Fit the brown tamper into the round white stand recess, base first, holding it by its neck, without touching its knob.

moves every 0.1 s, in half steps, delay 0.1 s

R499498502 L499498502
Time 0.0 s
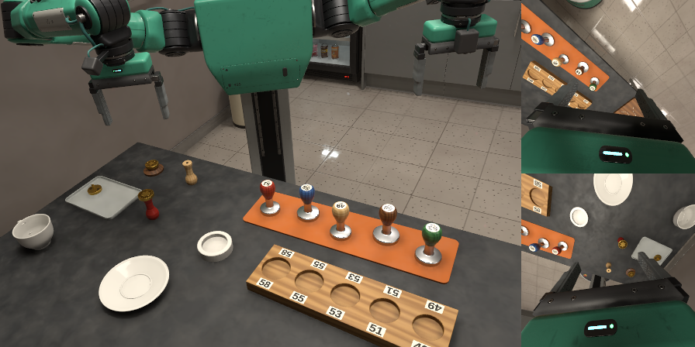C535 R426596446500600500400500497110e357556506 L582594442500600500600500504110e625552524

L499504502498506499500
L496512503494516495494
L495524502490530488500
L493536501487546485495
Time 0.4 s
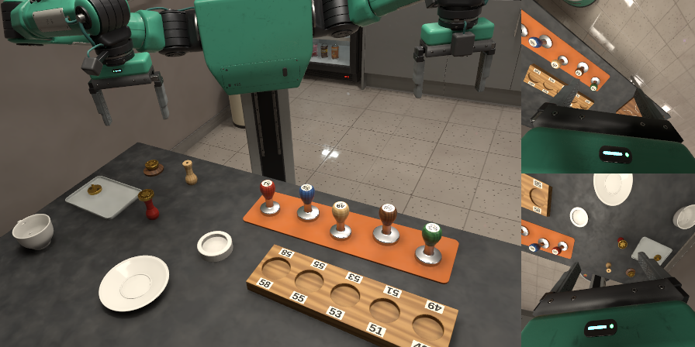C535 R426596445500600500400500497110e357556506 L582597442504600496600496492104e626553524

L491548500483560480500e511516505
L488552501480570477494e513516509
L487554500479574474500e517522511
L485554499478574473495e520526514
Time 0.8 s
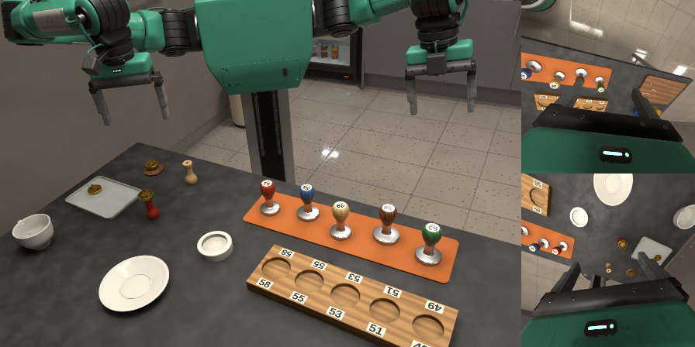C535 R426596446500600500400500497110e357556506 L579608441514596478582476448093e629557526

L485554499478574473500e521528517
L485552499478572471495e519528516
L483552498478572469500e516528513
L480552499477570466495e516528513
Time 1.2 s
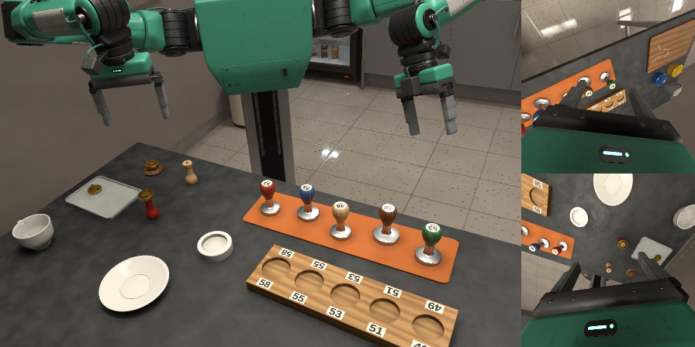C535 R426596446500600500400500497110e357556506 L576620440516587454536451420083e634563530

L480550499476568463500e512528508
L480552499475566461495e512528508
L480550499476562459500e508532502
L477550502475562456495e513548504
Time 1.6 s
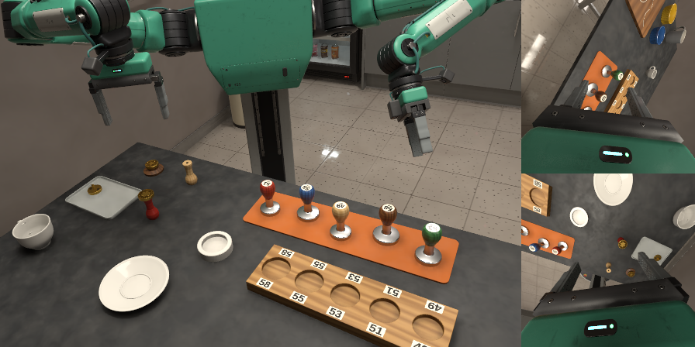C535 R426596446500600500400500497110e357556506 L572632439512573432479435427073e637570532

L476548504475560456500e512552504
L475550505473556455495e512558504
L475548505472554453500e510554503
L475548505472552453495e504550500
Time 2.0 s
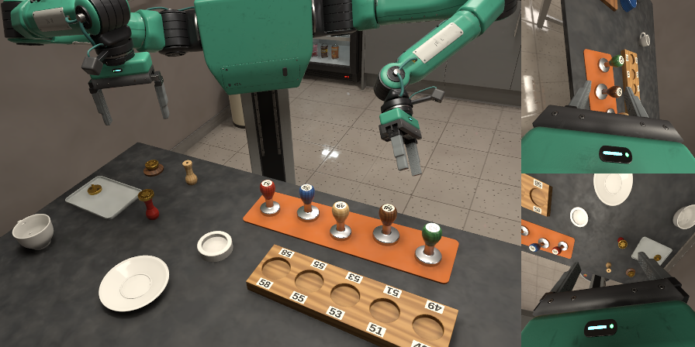C535 R426596446500600500400500497110e357556506 L567643439501556417431440459063e639581533

L474546503471550450500e502548496
L474548498470546449496
L475546496470540449500
L473542496470536452497e490548484
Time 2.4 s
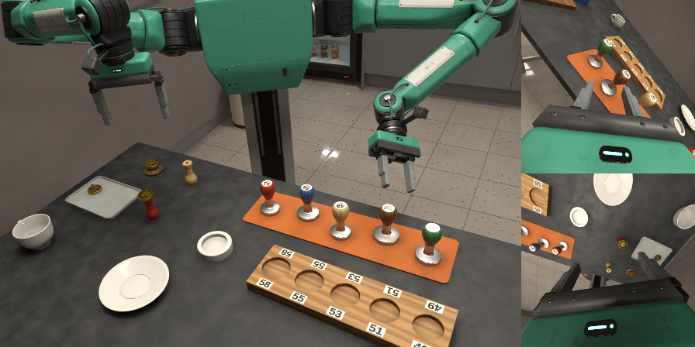C535 R426596446500600500400500497110e357556506 L561654439490539408405468497054e639590531

L474538498471532459500
L478532500476526468500
L479520503481520475500
L483514503488512483500
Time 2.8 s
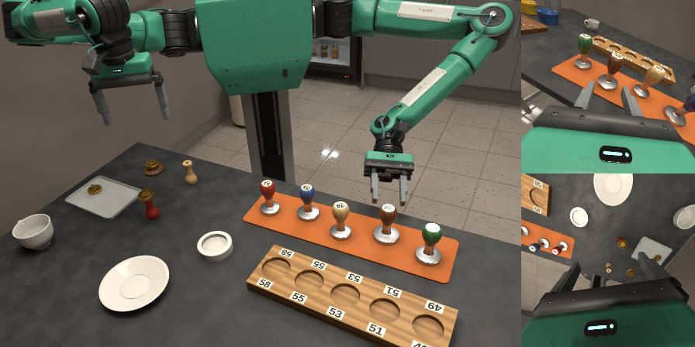C535 R427596446500600500400500497110e357556506 L556661438480527406402495520051e637598529

L490506502493506492500
L496502503
hold
L499498502500500500500
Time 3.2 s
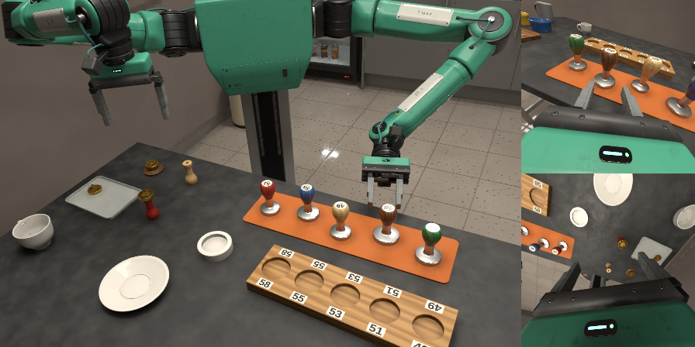C535 R426596446500600500400500497110e357556506 L555662438478524405403500522051e636599528

hold
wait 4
L501496503
hold
hold
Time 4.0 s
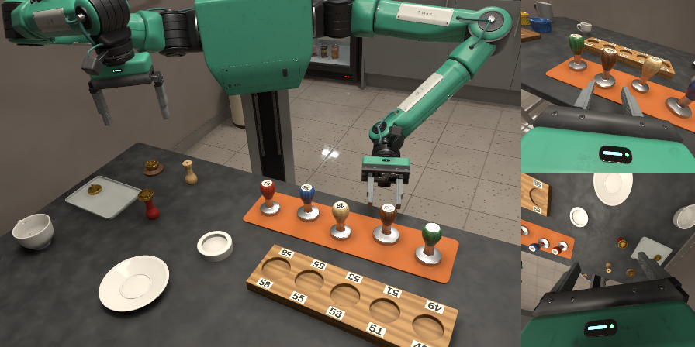C535 R426596445500600500400500497110e357556506 L555662438478524406403500522051e636599528

L500498500
L499504488
L498508472
L495512457
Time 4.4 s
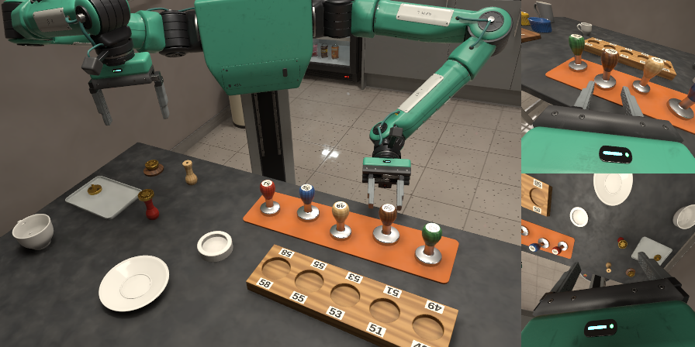C535 R426596446500600500400500497110e357556506 L555663435478524406403500523051e635599526

L494512445
L490506444e472500457
L490502453500500500489e476496463
L493498465
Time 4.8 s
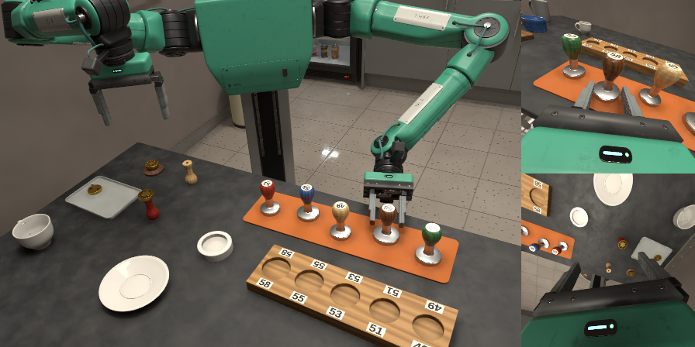C535 R426596445500600500400500497110e357556506 L553665423478524406403500523050e630600518

L495498479
L496498491
hold
hold
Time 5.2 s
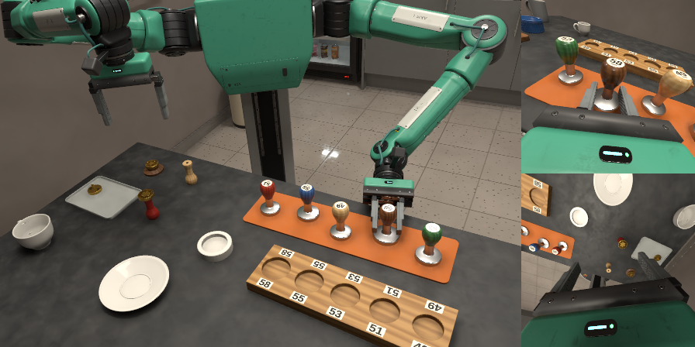C535 R426596446500600500400500497110e357556506 L553665420478524406403500523040e629600516

hold
L502498501500500500460
hold
hold
L499498502
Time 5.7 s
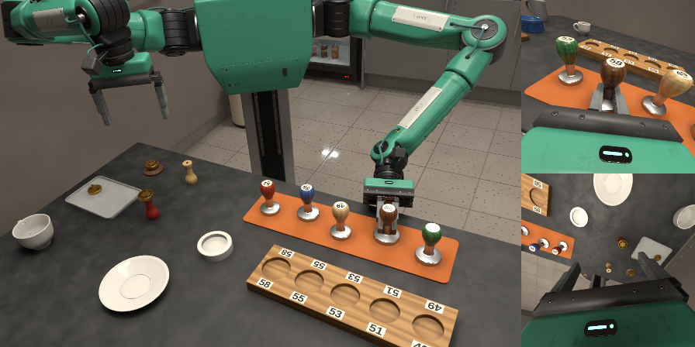C535 R426596446500600500400500497110e357556506 L553665420478524406403500523017e629600516

hold
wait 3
L499484502
L499466502
L497438501498500499500
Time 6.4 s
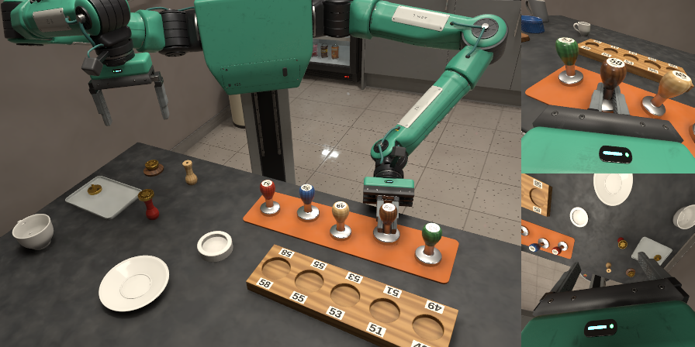C535 R426596445500600500400500497110e357556506 L553662420478525406403499522017e629599517

L492418503
L477406502e502448496
Re504500497 L459406502e487446482
L432424502500498500500e467460459
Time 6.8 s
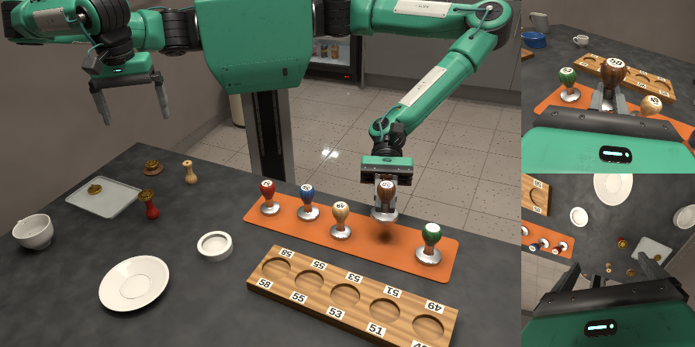C535 R427596446500600500400500497110e357555506 L548644420478524406403500523017e630588517

L411448503e448470438
L398466503498496499500
L394478503
L393492505500496500500
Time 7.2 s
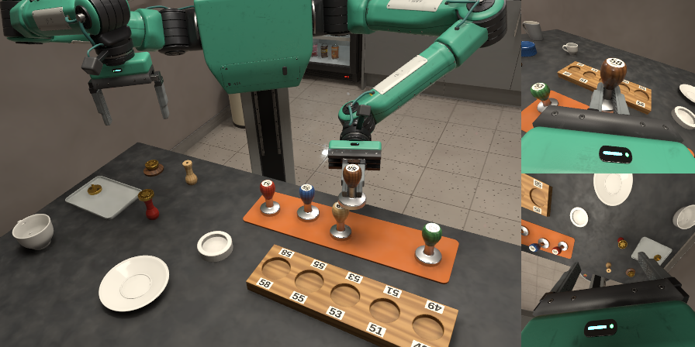C535 R426596445500600500400500497110e357555506 L527637421481525405402500520017e617584503

L394494503499496502500e407508427
L393500505499496502500e401510430
L394502505498496499500e402510438
L394502505498496499500
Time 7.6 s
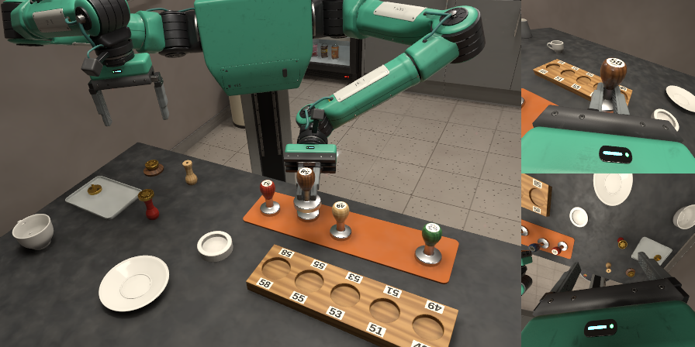C535 R426596445500600500400500497110e357555506 L504637421484525404401500517017e597585488

L394508505500496500500
L394512505499496502500
L397512505499496502500e394524465
R503498504 L397516505500496500500
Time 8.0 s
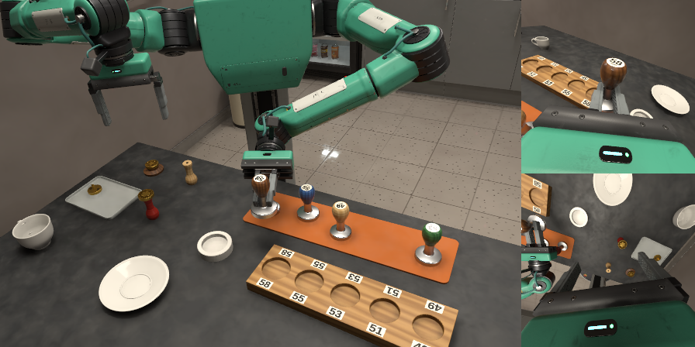C535 R426596445500600500400500497110e357555506 L481640421487524404401500513017e574591479

L402520505
L405532506500498500500
L419540506499498502500
L444552505
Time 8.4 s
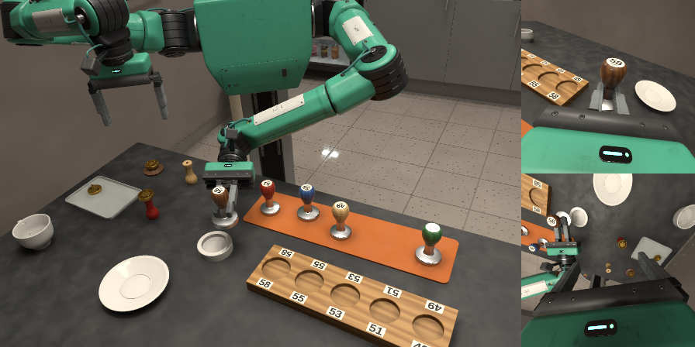C535 R426596446500600500400500497110e357556506 L461647422489525404401500511017e553599476

L471556504
L489546504e476528504
L499528502
L503514504
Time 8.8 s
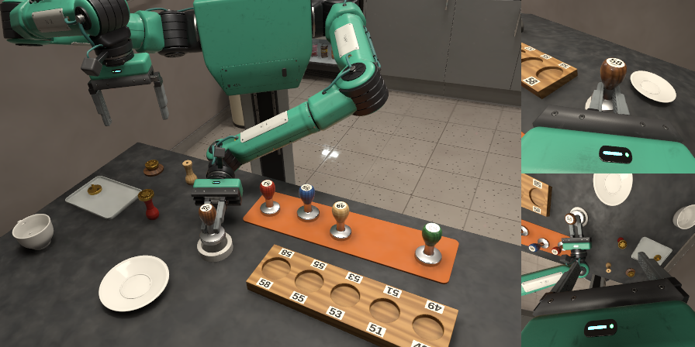C535 R426596446500600500400500497110e357555506 L456657422489524404401500511017e547605477

hold
hold
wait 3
L504494502
hold
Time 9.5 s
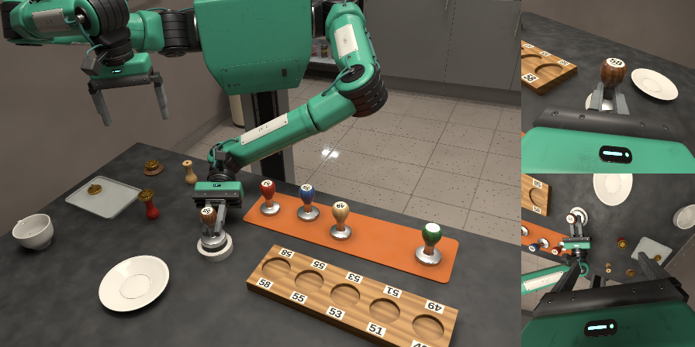C535 R426596446500600500400500497110e357556506 L457658422489525404401500511017e547606477

hold
hold
L501500503
L501504503
L500506500
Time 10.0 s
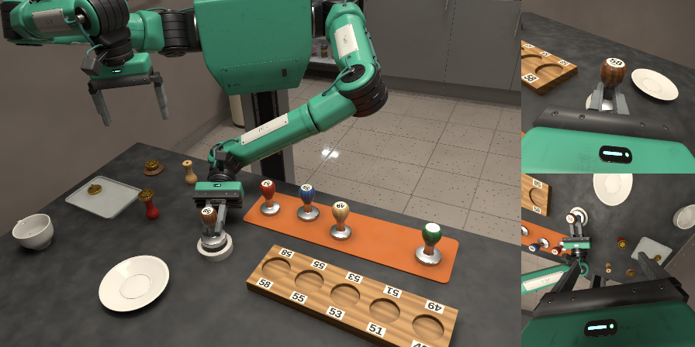C535 R426596446500600500400500497110e357556506 L457659422489525404401500511017e547606477

L500506500
L502508501
L503508504
L503508504
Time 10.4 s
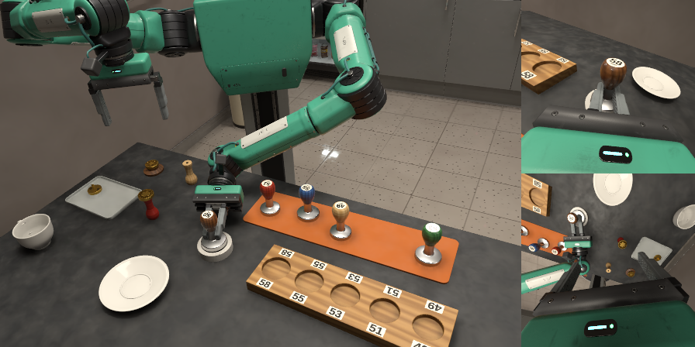C535 R426596446500600500400500497110e357556506 L456661421489525404401500511017e546608477

L503508504
L504510502
L502508501
L501504503
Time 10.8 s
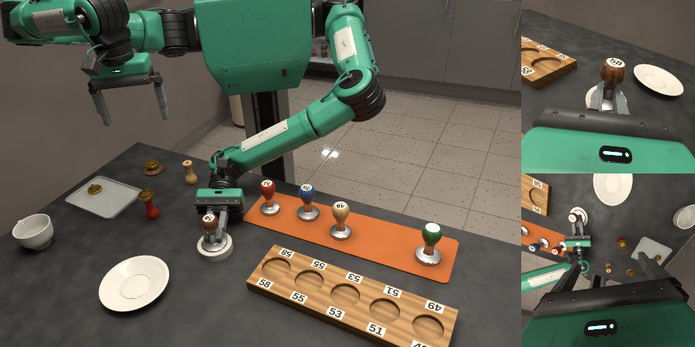C535 R426596446500600500400500497110e357556506 L456663421489524404401500511017e546609477

hold
hold
L502498501
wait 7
L502498501500500500539
hold
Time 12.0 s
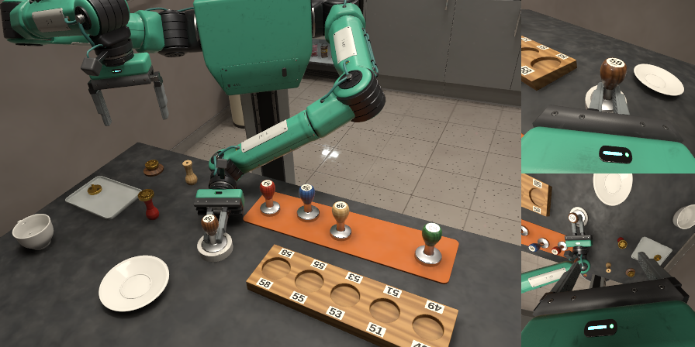C535 R426596446500600500400500497110e357556506 L456663421489525404401500511017e546609477

hold
hold
L502496505500500500504
L504494518
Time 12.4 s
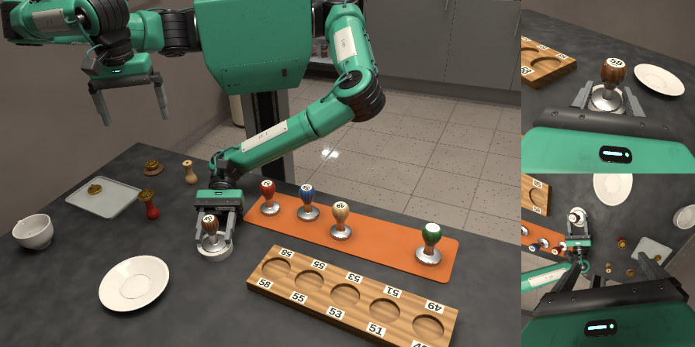C535 R426596446500600500400500497110e357556506 L456663421489525404401500511060e546609477

L505490534500500500508
L507476553
L508460564500498500508
L508448564
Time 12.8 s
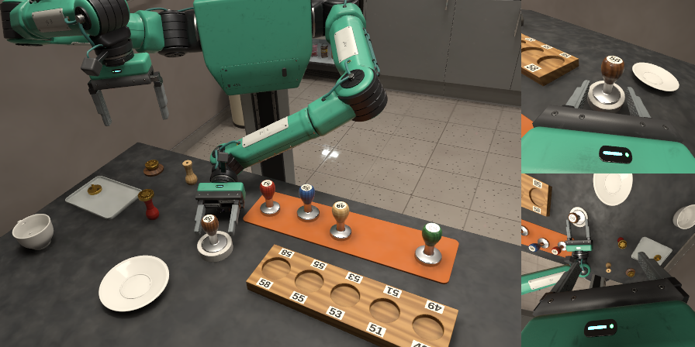C535 R426596446500600500400500497110e357556506 L457660429489525404401500511076e548607477

L507442557500500500504
L505448543
L505462530
L504478515
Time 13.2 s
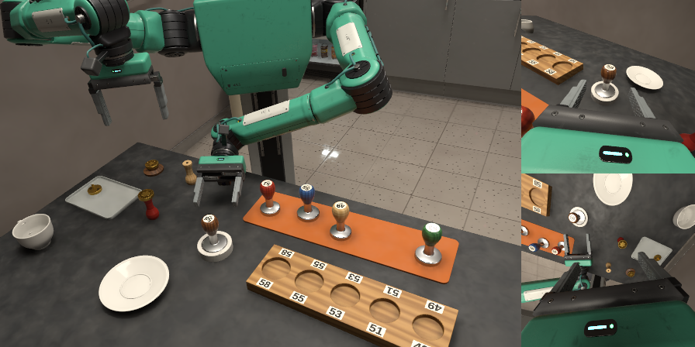C535 R426596446500600500400500497110e357556506 L458649440489525404401500511080e549603476

L502490505
hold
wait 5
L501500503
hold
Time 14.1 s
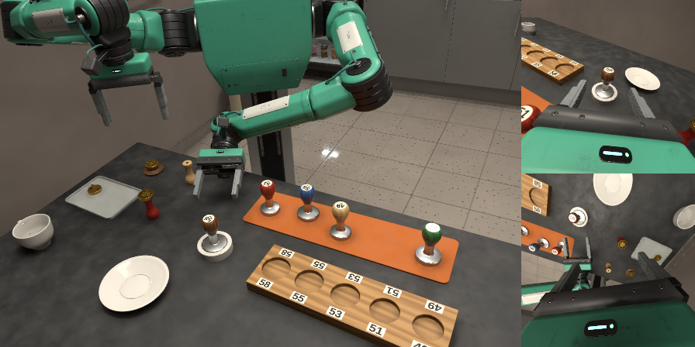C535 R426596446500600500400500497110e357556506 L459648441490525404401500511080e549603476

hold
hold
hold
hold
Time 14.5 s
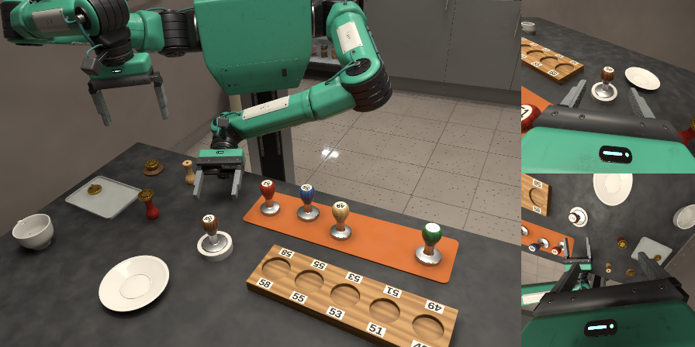C535 R426596446500600500400500497110e357556506 L458648441490525404401500511080e549603476

hold
hold
hold
hold
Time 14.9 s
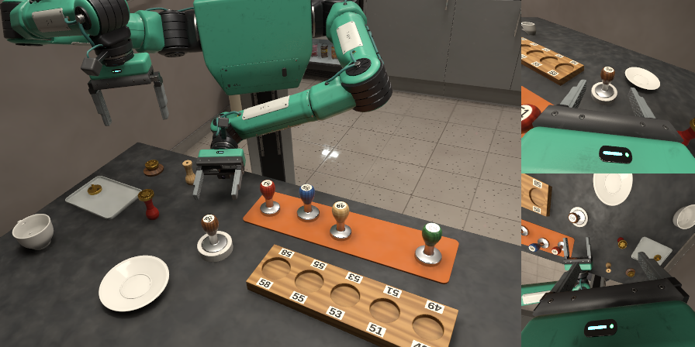C535 R426596446500600500400500497110e357556506 L458648441490525404401500511080e549603476

hold
hold
hold
hold
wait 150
done
